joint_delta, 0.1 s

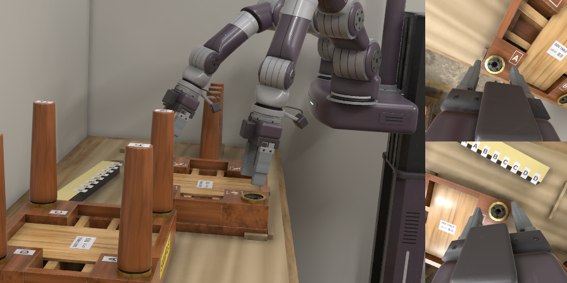R joints -45 59 16 49 -13 29 25, 539 247 986, 41 24 -88, 49 -87 -1, 66. L joints 58 50 -13 115 15 22 -54, 310 542 984, 15 5 -99, 30 -95 0, 66. Torso joints 793. Base. Camera 344 2016 1391, 4 -97 -22, -100 -5 6

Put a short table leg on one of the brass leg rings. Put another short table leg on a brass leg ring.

R500499512491500499500500 L500504502500504494496500 T525 B500500500
